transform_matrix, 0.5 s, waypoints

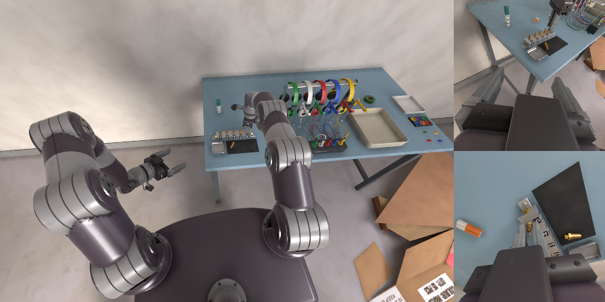R 622 -242 61, 8 -2 -100, -90 43 -8, 14. L 444 137 149, 56 -69 -45, -79 -62 -3, 94. Camera 12 -12 837, 53 -10 -84, -18 -98 0
right matrix: -0.430 -0.899 0.083 0.622 -0.903 0.430 -0.016 -0.242 -0.021 -0.081 -0.996 0.061; gripper: 0.014
left matrix: 0.258 -0.785 0.563 0.444 -0.368 -0.619 -0.694 0.137 0.893 -0.028 -0.449 0.149; gripper: 0.094

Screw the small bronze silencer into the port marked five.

right matrix: 0.650 -0.755 0.083 0.622 -0.757 -0.654 -0.017 -0.243 0.067 -0.051 -0.996 0.060
left matrix: 0.258 -0.785 0.562 0.444 -0.368 -0.618 -0.694 0.137 0.893 -0.028 -0.449 0.149
